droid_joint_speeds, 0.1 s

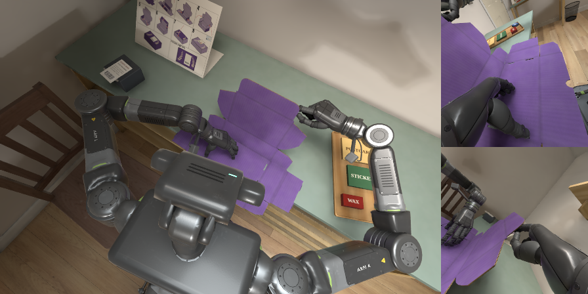R joints 84 58 -59 91 140 -56 -57, 540 -168 995, 15 60 -79, 18 76 62, 0, tips 33 78 94, 28 111 121, 6 40 64, -10 37 59, -22 37 54. L joints 93 48 -88 125 88 -52 8, 376 49 819, -16 -7 -99, -35 94 -1, 92, tips 15 7 124, 22 -100 125, 4 -100 126, -13 -101 121, -27 -98 106. Torso joints 170. Base. Camera 75 -34 1602, 39 11 -91, 38 -92 5

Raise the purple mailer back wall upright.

[-0.27, -0.13, -0.09, -0.29, 0.07, 0.57, -0.34, 1.00, 0.000, 0.000, 0.000, 0.000, 0.000, 0.000, 0.000, 0.000, 0.000, 0.000, 0.000, 0.000, 0.000, 0.000, 0.000, 0.00, 0.00, 0.00, 0.00, 0.00, 0.00, 0.00, 0.01, 0.000, 0.000, 0.000, 0.000, 0.000, 0.000, 0.000, 0.000, 0.000, 0.000, 0.000, 0.000, 0.000, 0.000, 0.000, 0.001, 0.000, 0.000, 0.00]
